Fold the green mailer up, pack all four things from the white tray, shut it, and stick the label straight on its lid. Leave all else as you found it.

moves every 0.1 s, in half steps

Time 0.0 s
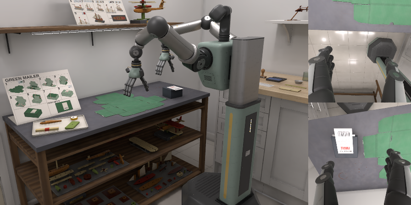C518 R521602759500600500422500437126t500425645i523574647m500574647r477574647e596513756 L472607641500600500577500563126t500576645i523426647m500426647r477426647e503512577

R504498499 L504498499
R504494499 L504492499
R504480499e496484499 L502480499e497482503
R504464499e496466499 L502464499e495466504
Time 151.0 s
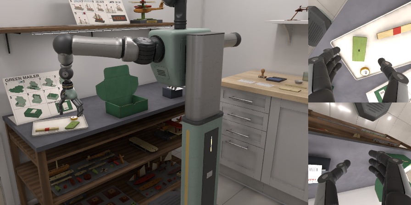C518 R535621716463593490458474413046t500467645i523531647m500531647r477531647e632540710 L376633617500600500401500513094t500557645i523445646m500445647r477445647e399529555

L502516499t500492500i500508501m500506500r500506500
L504524499t500488499i500511500m500509499r500509499
L504526499t500490500i500511500m500511500r500511500
L502526499i500510500m500511500r500511500e497522505
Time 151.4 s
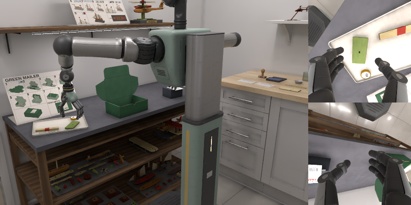C518 R535621716464593490458474413046t500467645i523531647m500531647r477531647e632540711 L377637618500600500401500513077t500547645i523455647m500453647r477453647e399531556

L501528498t500495500i500504500m500505500r500505500e498526507
L501530498t500495500i500505500m500505500r500505500
L502532499t500505500i500501500m500501500r500501500
L502530499t500499500i500505500m500505500r500505500
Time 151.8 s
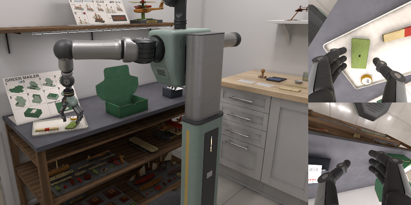C518 R535621716463593490458474413046t500467645i523531647m500531647r477531647e632540711 L377644618500600500401500513066t500543645i523460647m500460647r477460647e399536557

L502526499t500498500i500501500m500502500r500502500
L502520499t500498500m500501500r500501500
L499512498t500494500i500503500m500502500r500502500
L501508498t500498500i500500499m500500499r500500499
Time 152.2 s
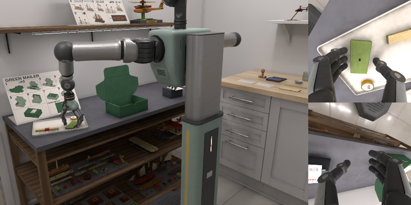C518 R535621716464593490458474413046t500467645i523531647m500531647r477531647e632540711 L377649618500600500401500513064t500543645i523462647m500462647r477462647e398538559

Li500501500m500501500r500501500
L502500499t500499500i500499500m500499500r500499500
Lt500498499i500501500m500502500r500502500
Lt500495500i500505500m500505500r500505500
Lt500495500
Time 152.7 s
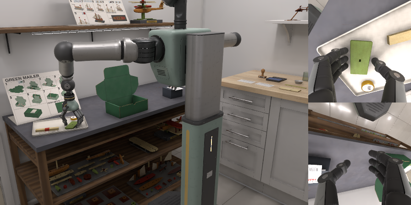C518 R535621716463593490458474413046t500467645i523531647m500531647r477531647e632540711 L377649618500600500401500513057t500539645i523465646m500465646r477465646e398538559

Lt500495500m500505500r500505500
Lt500495500i500505500m500505500r500505500
Lt500495500i500505500m500505500r500505500
Lt500495500m500505500r500505500
Lt500500499i500505500m500500501r500505500
Lt500496499i500501500m500501500r500501500
Lt500492498i500502499m500503499r500502499
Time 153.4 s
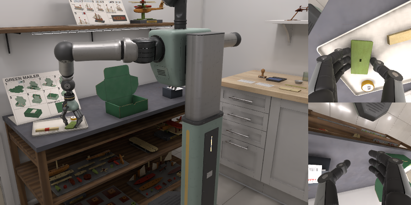C518 R535621716463593490458474413046t500467645i523531647m500531647r477531647e632540711 L377649618500600500401500513048t500535645i523470647m500470647r477471647e398538559

Lt500488498i500503499m500504499r500503499
Lr500504499
Li500505499m500505499r500505499
hold
hold
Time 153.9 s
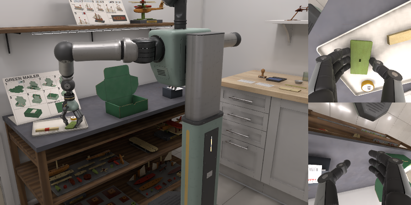C518 R535621716463593490458474413046t500467645i523531647m500531647r477531647e632540711 L377649618500600500401500513046t500533645i523470646m500470646r477470646e398538559

L499482498
L499466498
L502454499
L504446501
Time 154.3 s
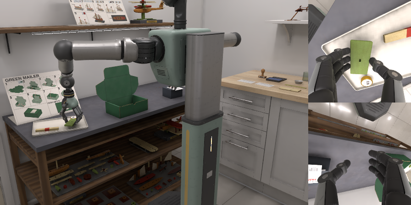C518 R535621716464593490458474413046t500467645i523531647m500531647r477531647e632540711 L377643618500600501401500513046t500533645i523470646m500470646r477470646e399536557

L512438505500504500500
L521432515500510500500
L536440525498518501500e500472516
L552450538498526501500e499470527
